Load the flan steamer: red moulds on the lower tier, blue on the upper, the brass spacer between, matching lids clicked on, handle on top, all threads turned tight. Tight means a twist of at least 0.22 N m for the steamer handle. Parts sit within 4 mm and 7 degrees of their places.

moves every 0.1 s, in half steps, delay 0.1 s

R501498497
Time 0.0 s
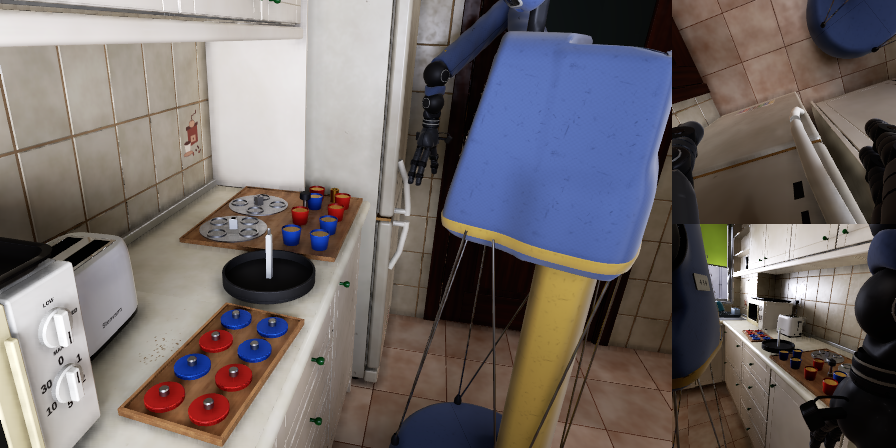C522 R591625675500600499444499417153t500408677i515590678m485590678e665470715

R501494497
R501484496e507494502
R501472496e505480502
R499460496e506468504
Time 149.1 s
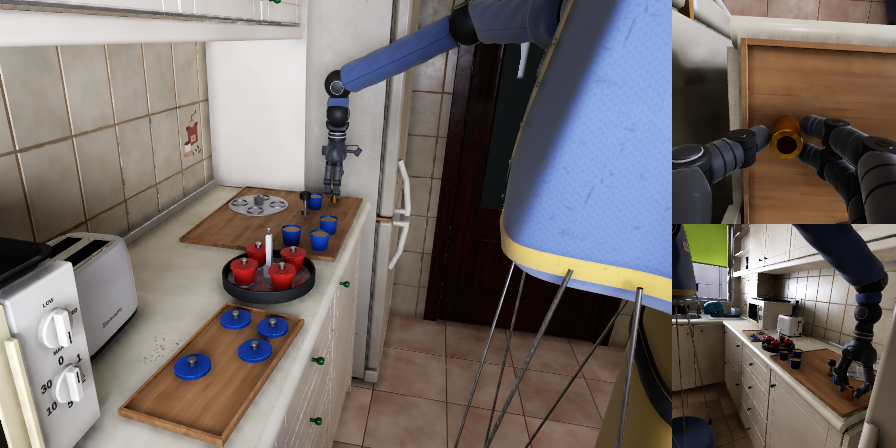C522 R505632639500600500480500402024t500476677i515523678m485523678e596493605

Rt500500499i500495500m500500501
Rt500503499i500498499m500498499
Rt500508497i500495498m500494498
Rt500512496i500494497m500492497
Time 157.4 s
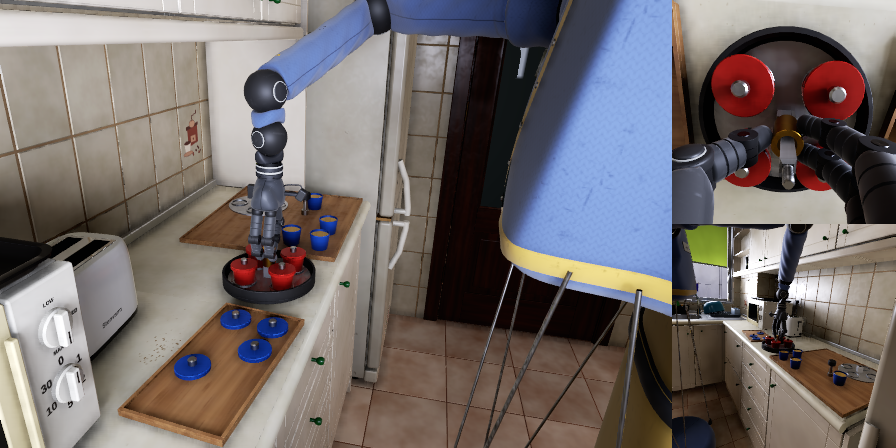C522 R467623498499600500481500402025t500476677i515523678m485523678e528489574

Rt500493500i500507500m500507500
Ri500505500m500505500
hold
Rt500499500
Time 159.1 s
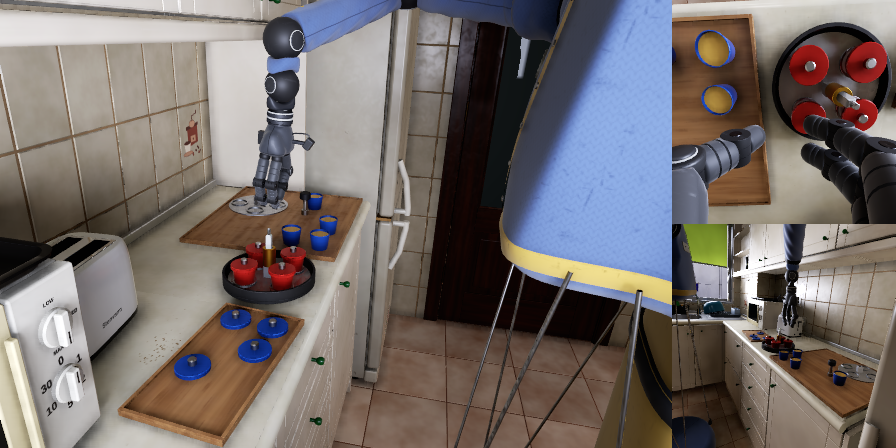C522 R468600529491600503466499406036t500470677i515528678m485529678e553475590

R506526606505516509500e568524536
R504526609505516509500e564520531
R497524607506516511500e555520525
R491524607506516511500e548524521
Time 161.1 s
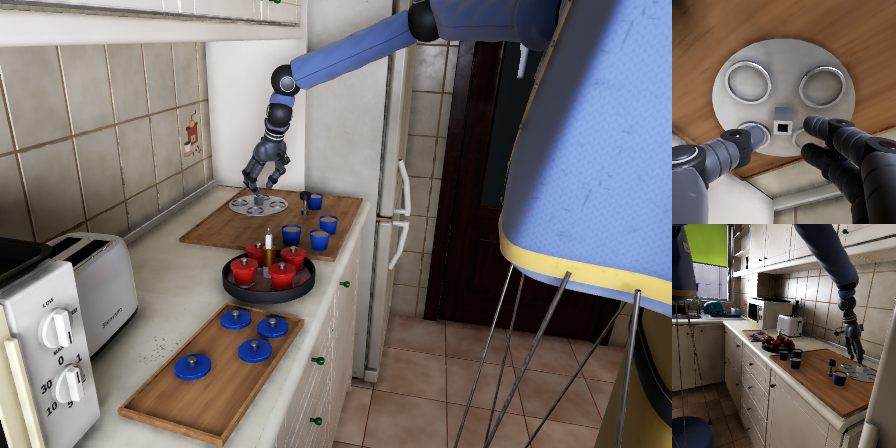C522 R445622616475593525428499431036t500470677i515528678m485529678e565492596

hold
hold
R499510503502500499500
R495524510e475516490
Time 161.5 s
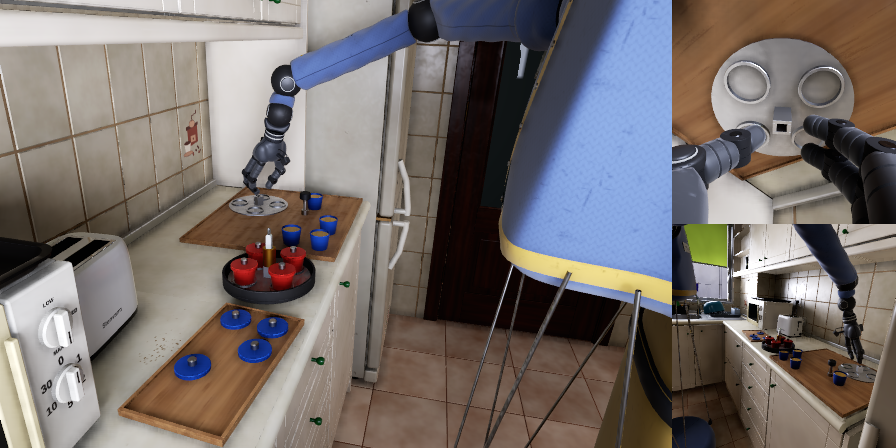C522 R445623616475593526428500431036t500470677i515528678m485529678e565493596

R490540514
R490546514
R491538510
R496522506
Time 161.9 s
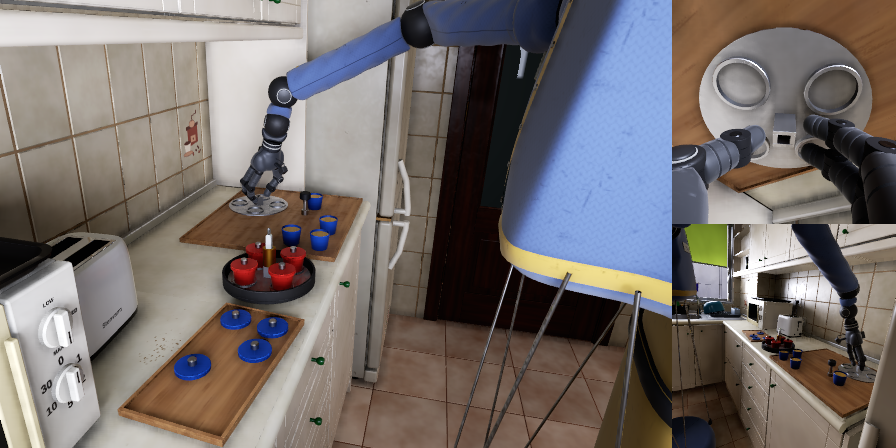C522 R443632620475593526428500431036t500470677i515528678m485529678e560497594

hold
R501498497
hold
hold
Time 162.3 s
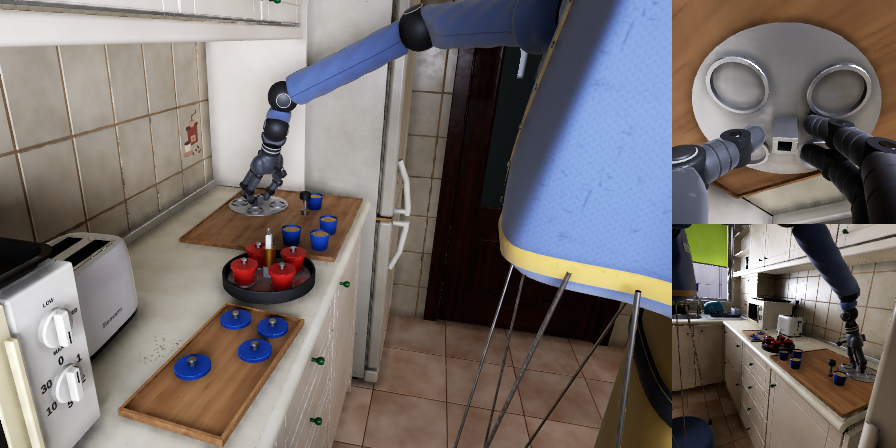C522 R442633620475593526428500431036t500470677i515528678m485529678e560498594

Rt500505500i500495500m500495500
hold
Rt500505500i500495500
Rt500505500i500495500m500495500
Rt500505500i500495500m500495500
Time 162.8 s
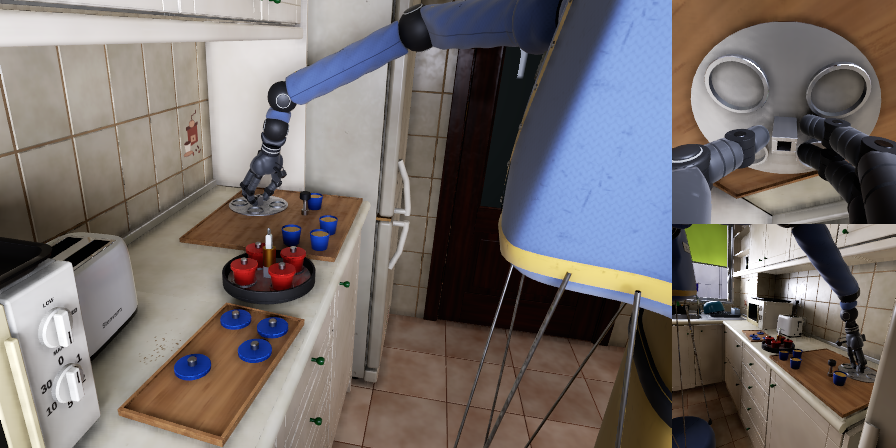C522 R442633620475593526428500431026t500475677i515523678m485524678e560498594

Rt500505500i500495500
Rt500505500i500499500m500495500
Rt500503499i500498499m500498499
Rt500507497i500494498m500495498
Rt500511495i500490497m500492497
Rt500511495i500490497m500491497
Rt500512496i500490497m500491497
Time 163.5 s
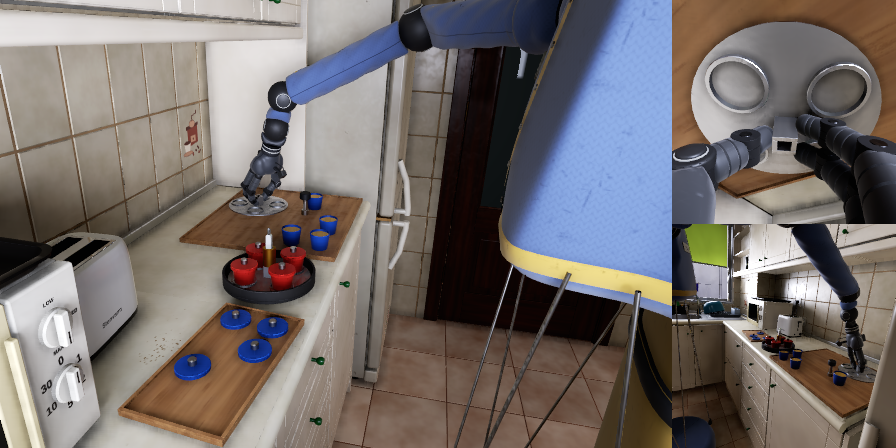C522 R442633620475593526428500431018t500480676i515520678m485520678e560498594

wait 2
R502480495
R504462488
R508452457502496499500
R517454422502490499500e513472506
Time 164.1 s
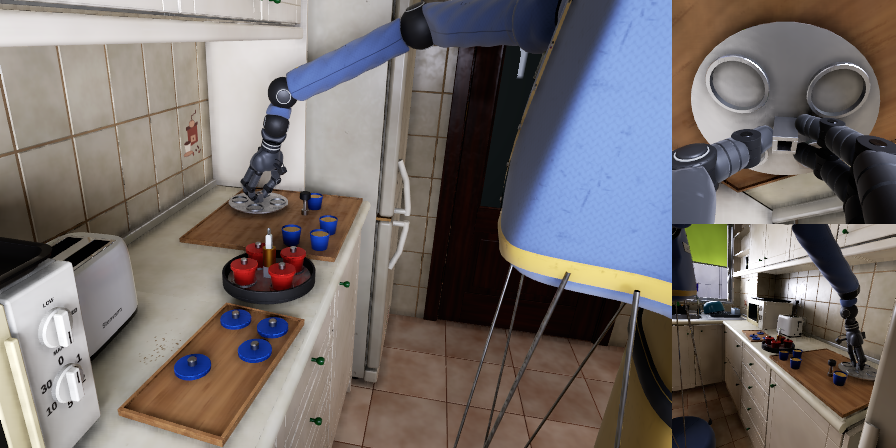C522 R444627614475593526429500429018t500480677i515520678m485520678e562496595

R521456397500486500500
R521456391500484500500
R522462388499484498500
R520462389497486499500e503478501
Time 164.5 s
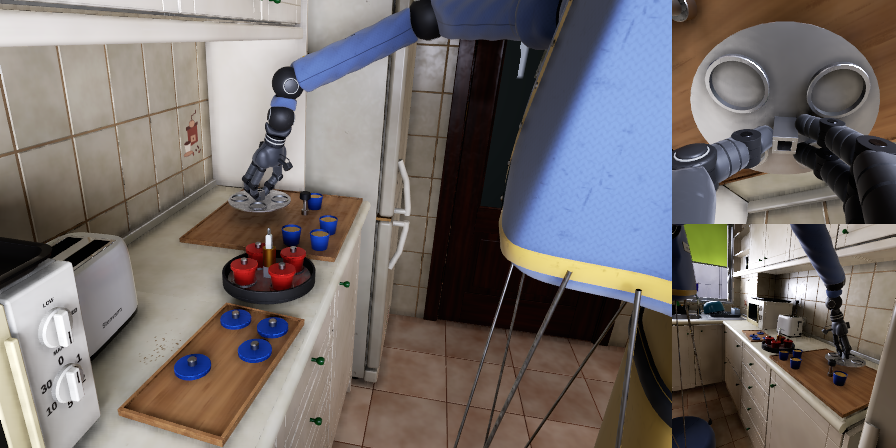C522 R448620595472593524436501423018t500480677i515520678m485520678e567490597

R521462386497486499500
R521460386499484498500
R521462386499484498500
R522462388499486498500e487484494
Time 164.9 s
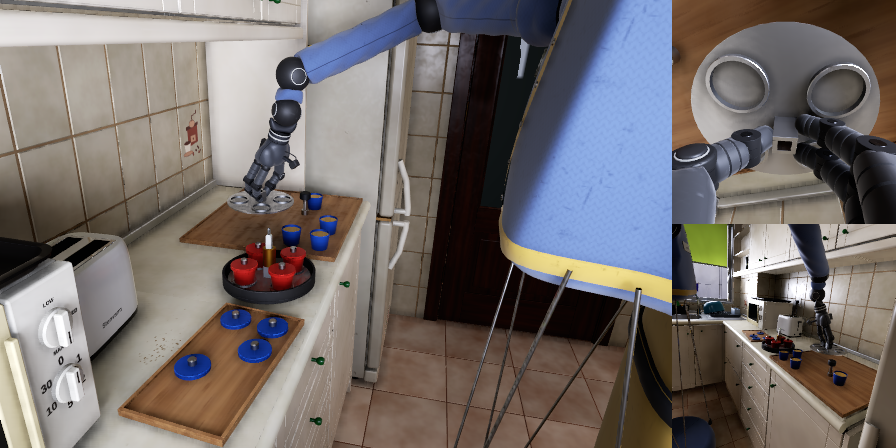C522 R453612570470593520446501416018t500480677i515520678m485520678e567485597

R520460389498486501500e485478493
R521460386498484501500
R522460388499484498500
R522462388499484498500
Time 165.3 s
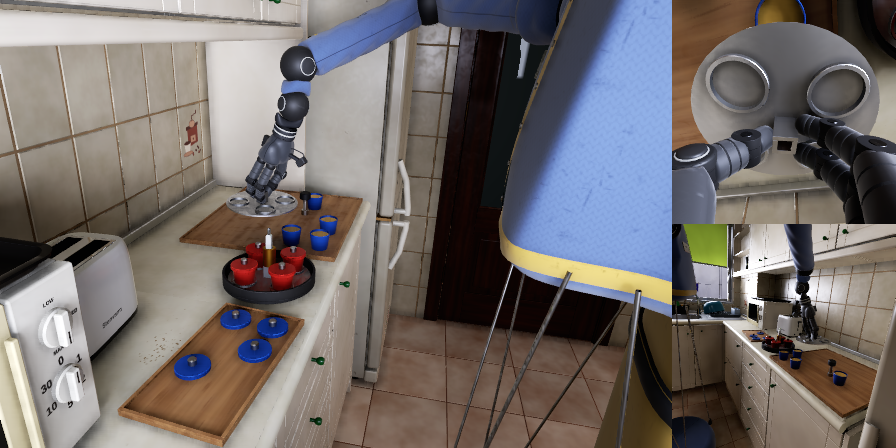C522 R457606550468593517454501411018t500480677i515520678m485520678e563481595

R520460387499486498500e467482484
R522462388499486498500e461478480
R521460386500484500500e460474478
R521462386500484500500e460480478
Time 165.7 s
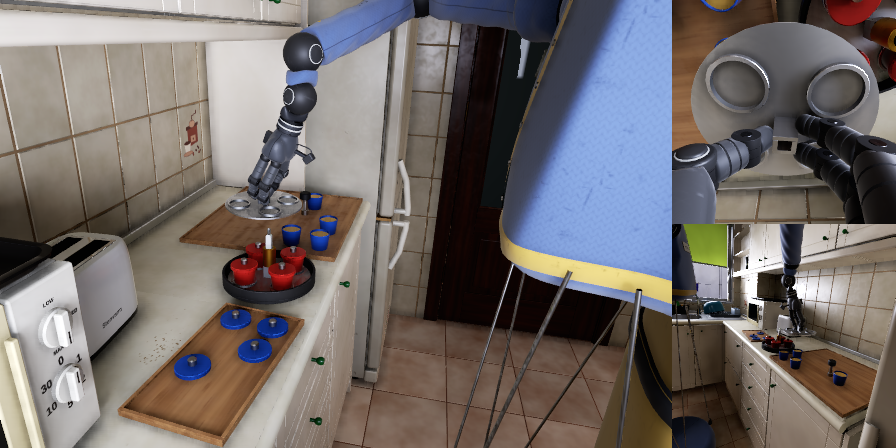C522 R462598524466593514466501406018t500480677i515520678m485520678e555476591

R521462386497484499500e457480475
R523468390497484499500e451484469
R522482395499484498500e448488467
R518500407500484500500e454502472
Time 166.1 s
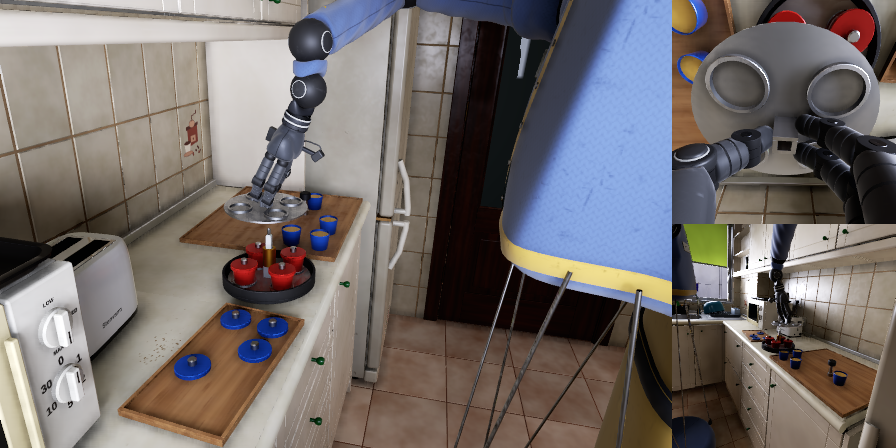C522 R467594502465593509477501403018t500480677i515520678m485520678e544472584

R512518438500486500500
R506524475
R503518497499496498500
hold
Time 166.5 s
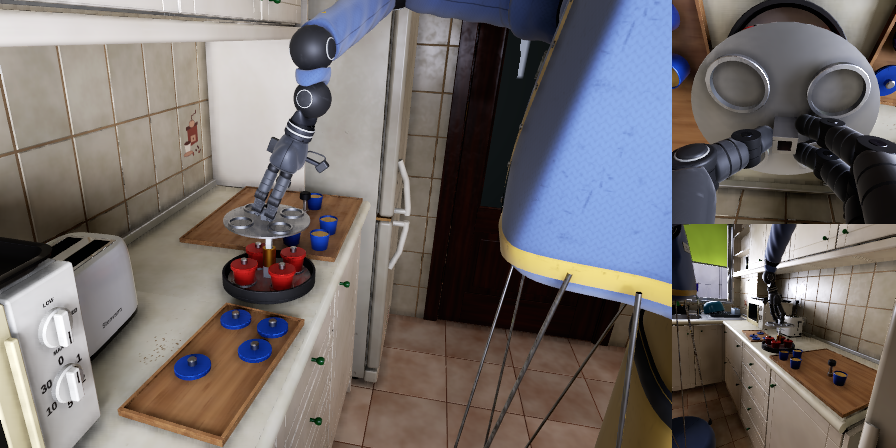C522 R468598498465593507482501402018t500480677i515520678m485520678e539475581

hold
hold
hold
hold
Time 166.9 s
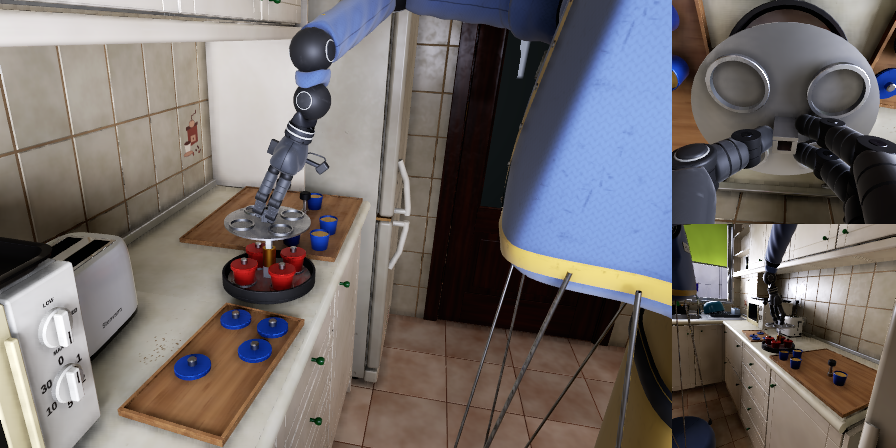C522 R468598497465594507482501402018t500480677i515520678m485520678e539475581

R501496496
hold
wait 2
R506500498498500501500
R508506499496498499500
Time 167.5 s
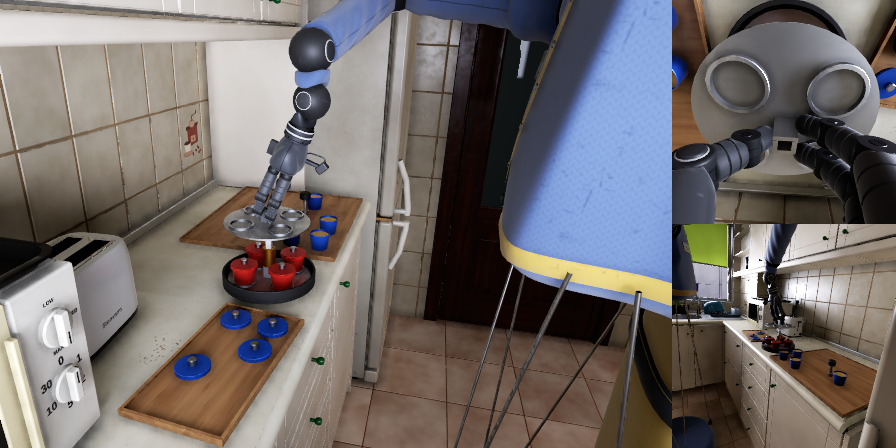C522 R468598497465594507482500402018t500480677i515520678m485520678e539475581

R506514500
R502518499
R501518496
R501516496
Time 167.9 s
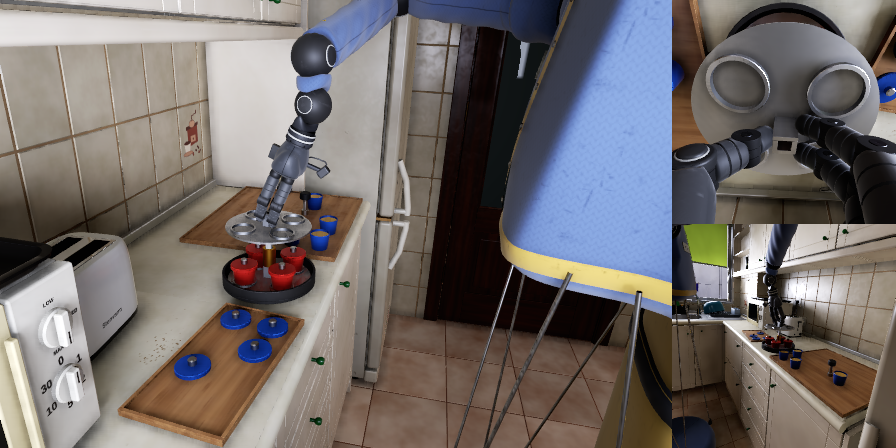C522 R468602498466594505483499401018t500480677i515520678m485520678e541479583

R502516495
R503516497
R501512497
R501510497
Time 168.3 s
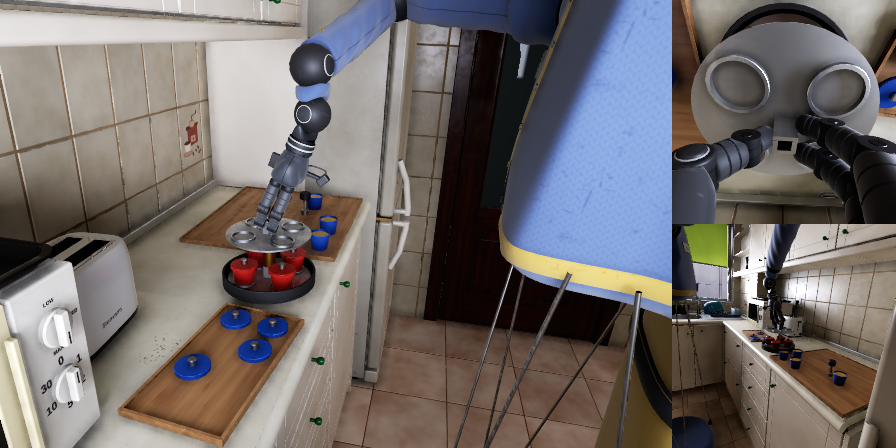C522 R468606497466594505483499401018t500480677i515520678m485520678e540482583

Re506504504
R503500497
hold
hold
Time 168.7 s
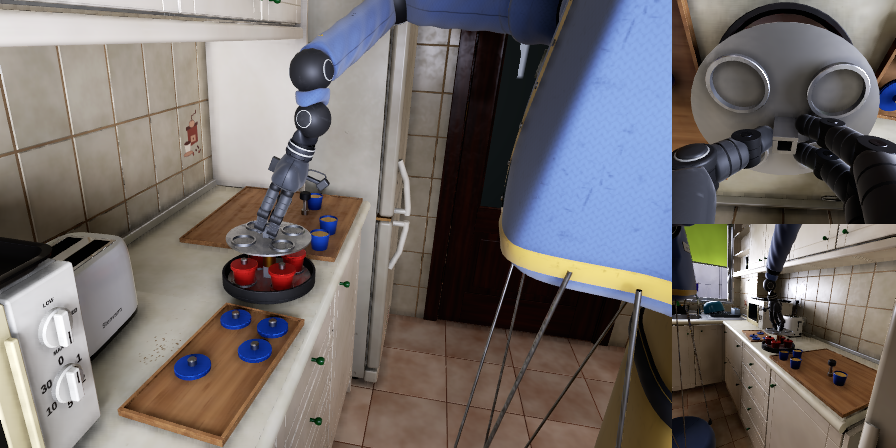C522 R468608498466594505483499401018t500480677i515520678m485520678e540483583

R501502497
R501512497
R501518497
R501518497
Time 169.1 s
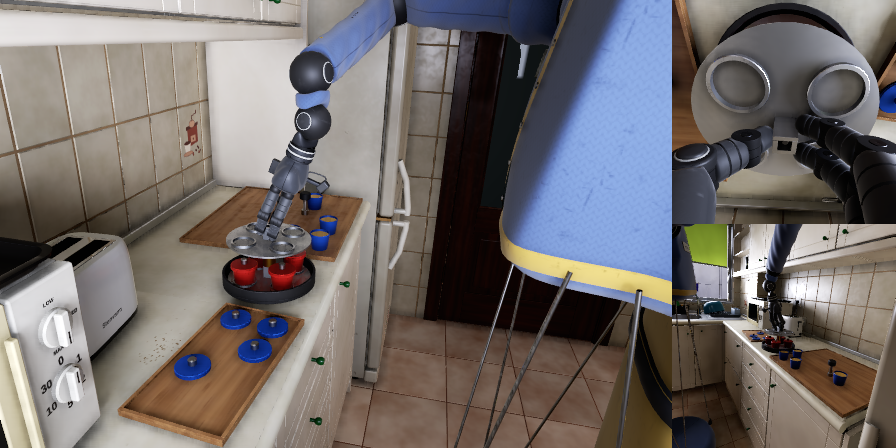C522 R468610498466594505483499401018t500480677i515520678m485520678e540485583

R501516497
R501512497
hold
hold
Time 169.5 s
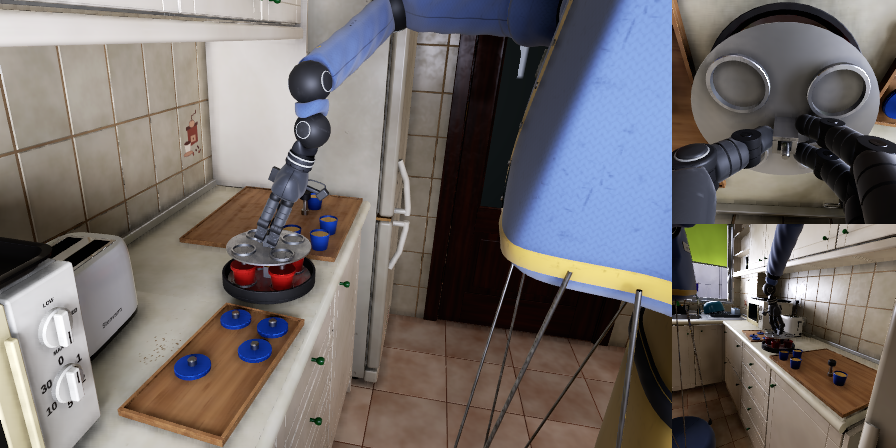C522 R468614498466594505483499401018t500480677i515520678m485520678e540487583

hold
R501498497t500508497i500492497m500493498
Rt500503499i500497499m500498499
Rt500499500i500501500m500501500
Rt500498500i500502500m500502500
Rt500497500i500503500m500503500
Rt500496500i500504500m500504500
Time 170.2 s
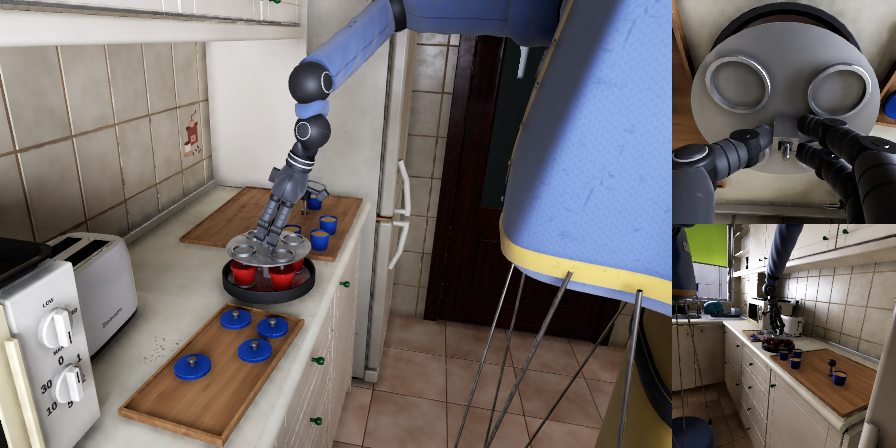C522 R468614498466594505483499401023t500478677i515523678m485523678e540487583

Rt500488500i500512500m500512500
Rt500481500i500518500m500519500
Rt500482500i500520500
Ri500517499
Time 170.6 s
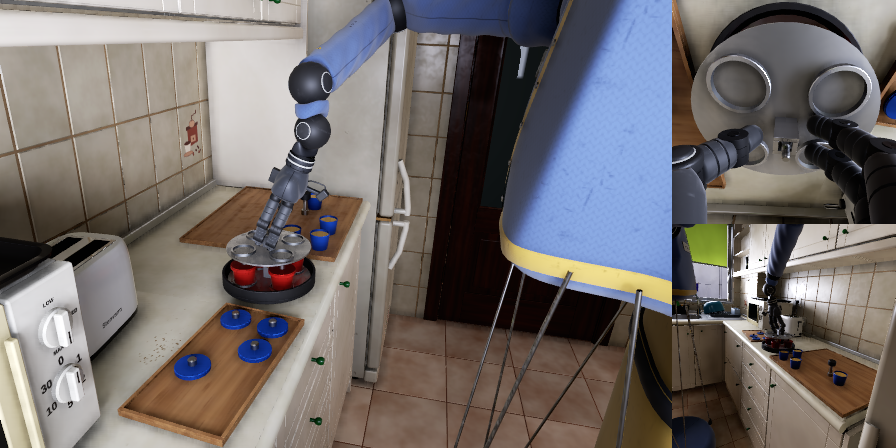C522 R468614498465594505483499401055t500461677i515538678m485539678e540487583

hold
R502498495
R502496495
R501484496i500501500
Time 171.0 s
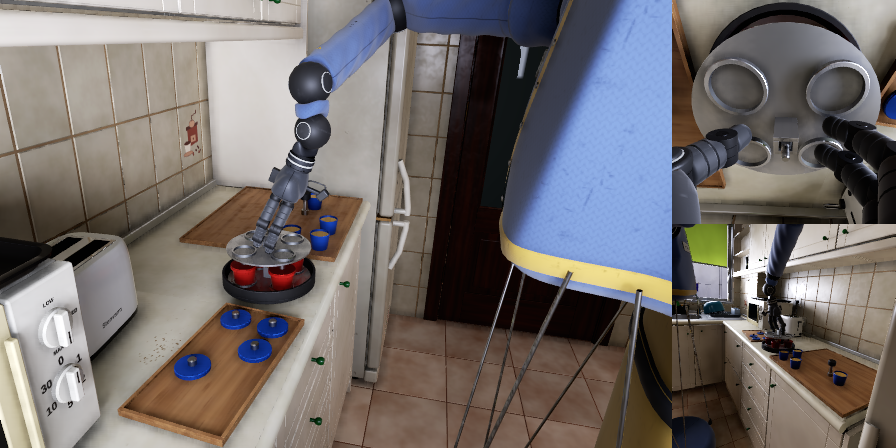C522 R468614498466594505483499401067t500456677i515548677m485543678e540487583

R499466498i500496501e508476504
R501440502i500495501e515458507
R504422511e528448513
R510434539500494494500i500497500e555458529
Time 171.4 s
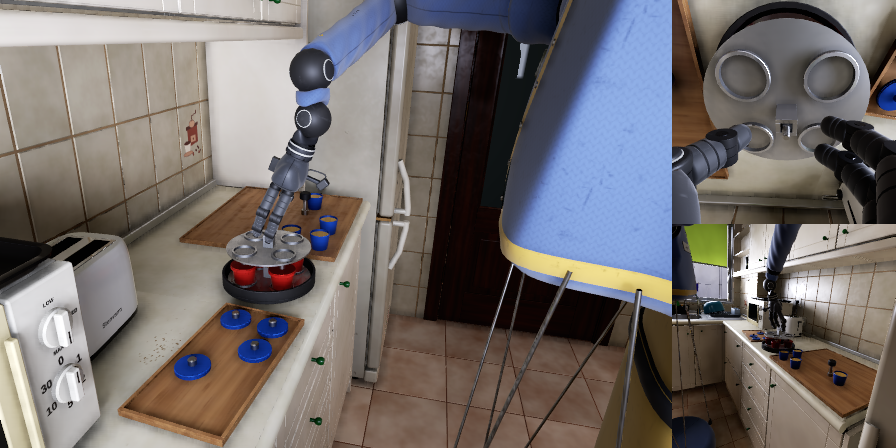C522 R468603499465594505483499401065t500456677i515544678m485543678e542479584

R513462572500490489500e573476540
R514500593499488485500e582502545
R514530595499488485500e571518539
R514546593499488485500e563526533
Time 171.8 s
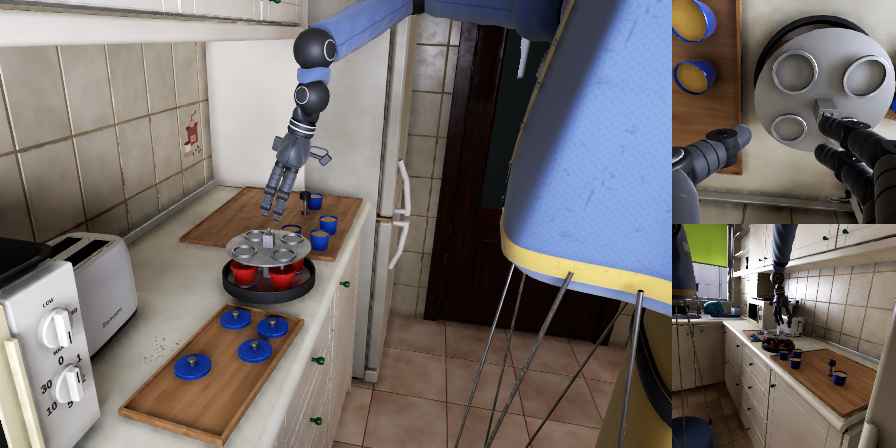C522 R471602516474596501491499400064t500456677i515543678m485543678e557477592

R512546589500488487500e548522523
R514546588502488487500
R516544588502488489500
R515542584502490489500
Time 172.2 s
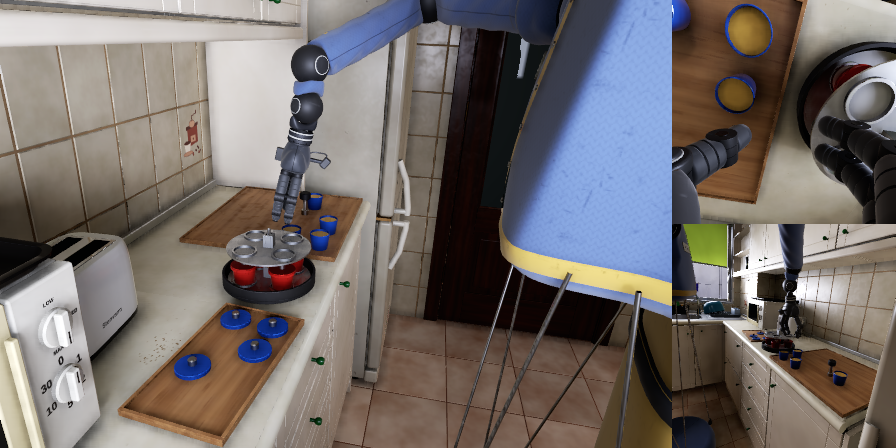C522 R474612535483598499500499400064t500456677i515543678m485543678e566482596

R514538576502492489500e518514509
R508526552502494493500e508506504
R505514532502496495500
R505506513501498497500
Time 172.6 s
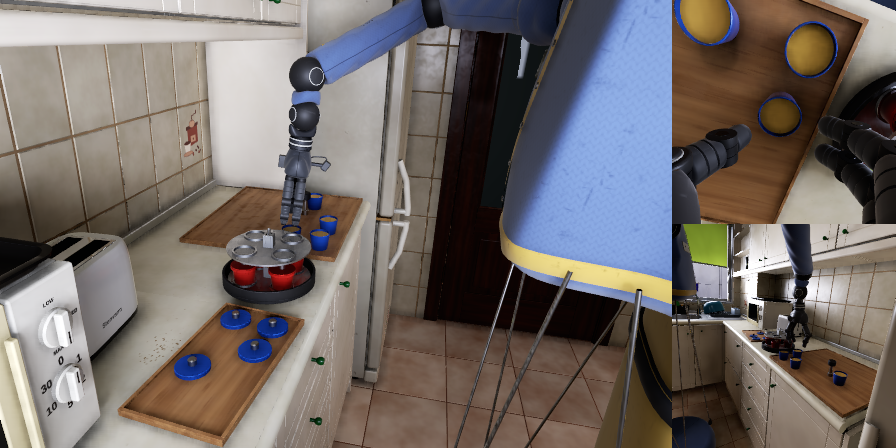C522 R476619548489599499505500400064t500456677i515543678m485543678e568483597

hold
hold
hold
R501512497
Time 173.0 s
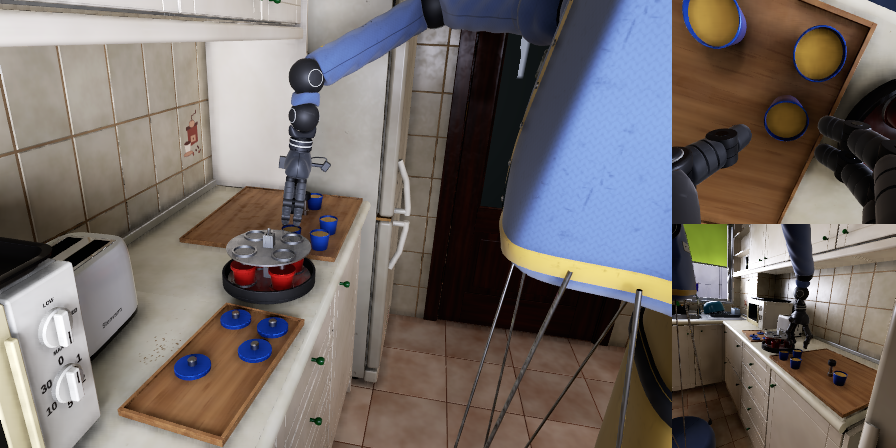C522 R476619548489599499505500400064t500456677i515543678m485543678e569483597

R501528496502498499500
R501544497
R501548497
R501540497
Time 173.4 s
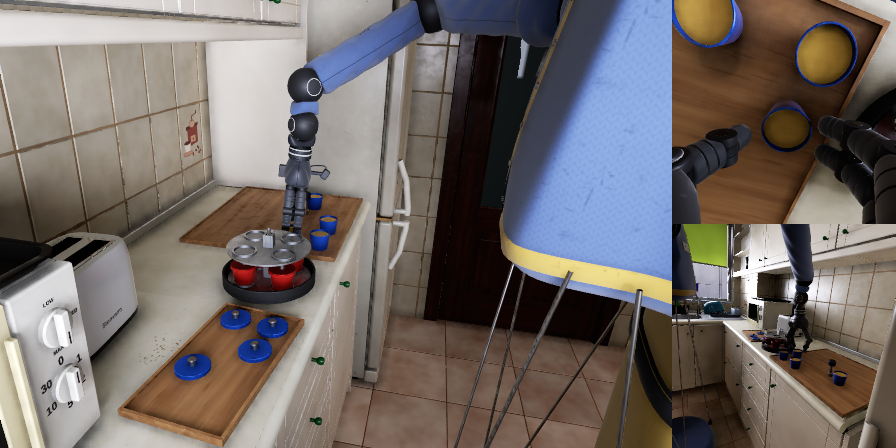C522 R476629548490599500506500400064t500456677i515543678m485543678e566488597

R502526495
hold
hold
R501496497
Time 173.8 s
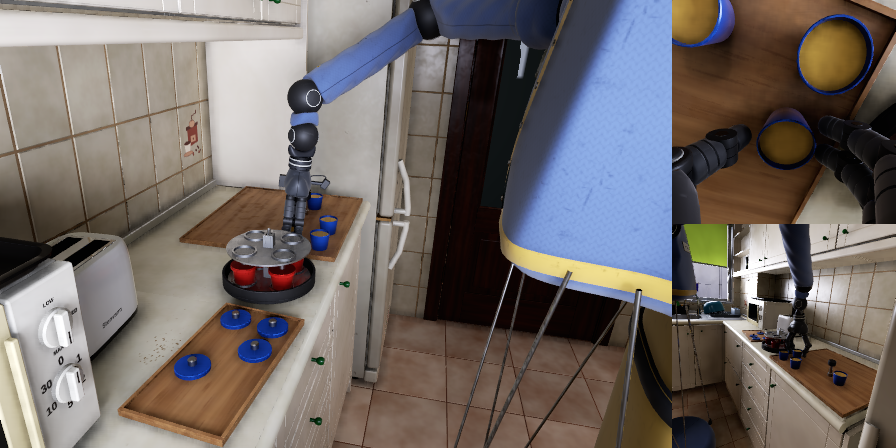C522 R476631548489599500506500400064t500456677i515543678m485543678e565491596

hold
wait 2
Rt500505500i500495500m500495500
hold
Rt500505500i500495500m500495500
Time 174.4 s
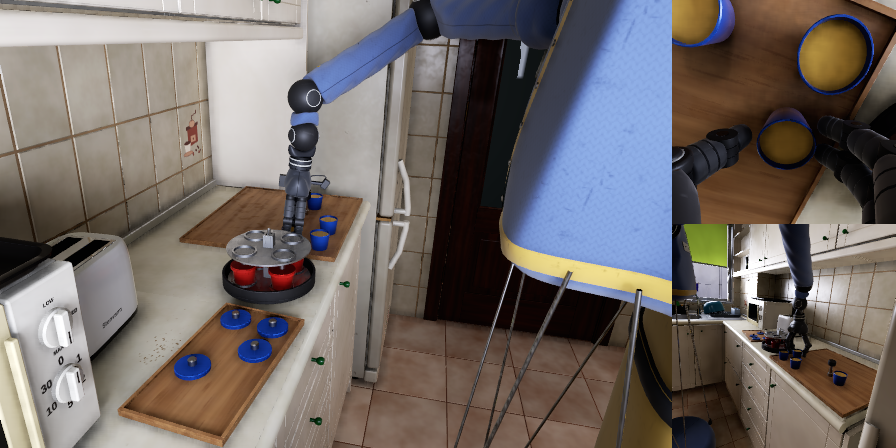C522 R476631548489599500506500400057t500460677i515539678m485539678e566491596

Rt500505500i500495500m500495500
Rt500506500i500495500m500495500
Rt500506500i500495500m500495500
Rt500506500i500495500m500495500
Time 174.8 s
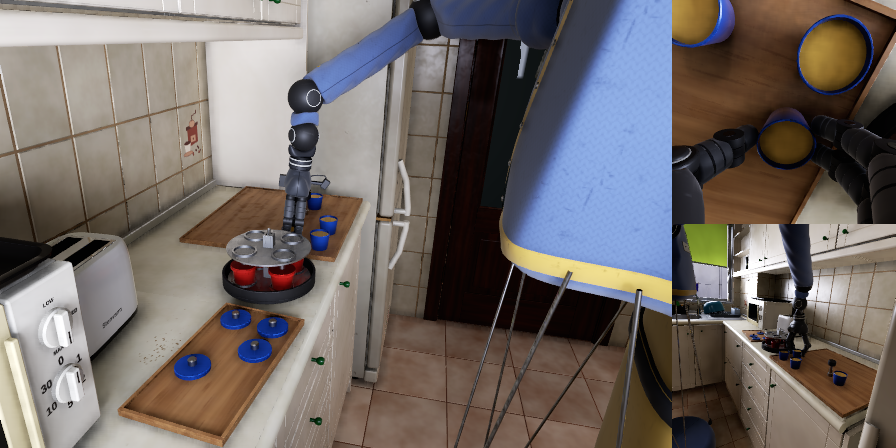C522 R476631548489599500506500400046t500466677i515534678m485534678e566491596

Rt500501500i500495500m500499500
Rt500503499i500498499m500498499
Rt500507498i500496499m500495499
Rt500512497i500493498m500491498
Rt500513496i500491498m500490498
Ri500490498
